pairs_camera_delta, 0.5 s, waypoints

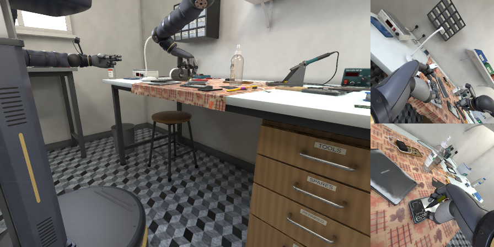R 13 -242 931, 15 94 29, 99 -14 -6, 23, tips 15 28 124, 24 66 125, 6 66 126, -10 40 66, -22 39 59. L -383 -367 1048, 97 7 -23, -24 28 -93, 35, tips 15 -22 124, 24 -72 125, 6 -72 125, -10 -40 66, -22 -39 59. Base. Camera 856, 0 -96 -29

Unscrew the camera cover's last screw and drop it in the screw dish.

R: position x=+0 y=+4 z=+1 grip=-9 thumb thumb_x=+0 thumb_y=+5 thumb_z=+0 index index_x=+0 index_y=-5 index_z=+0 middle middle_x=+0 middle_y=-6 middle_z=+0 ring ring_x=+0 ring_y=+0 ring_z=+0 little little_x=+0 little_y=+0 little_z=+0 | L: position x=+1 y=+0 z=+0 grip=-1 thumb thumb_x=+0 thumb_y=+0 thumb_z=+0 index index_x=+0 index_y=+0 index_z=+0 middle middle_x=+0 middle_y=+0 middle_z=+0 ring ring_x=+0 ring_y=+0 ring_z=+0 little little_x=+0 little_y=+0 little_z=-1 | base forward=+0 left=+0 turn_left=+0.0
